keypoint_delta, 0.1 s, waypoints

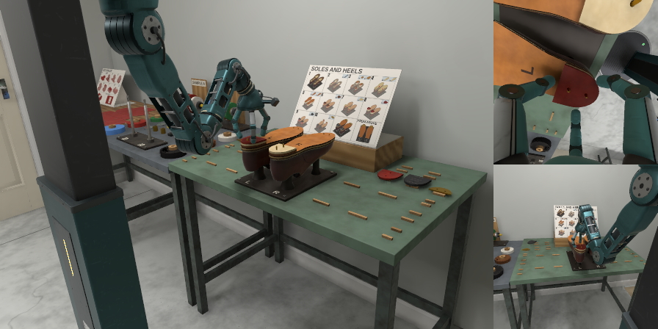R -3 372 1268, 0 100 0, -83 0 -56, 77, tips 0 -47 153, 41 23 152, -41 23 152. Base. Camera 553, -2 35 94, 100 6 0

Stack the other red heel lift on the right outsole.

R500497501504499502497499497t500497500i503502500m497502500 B499500500
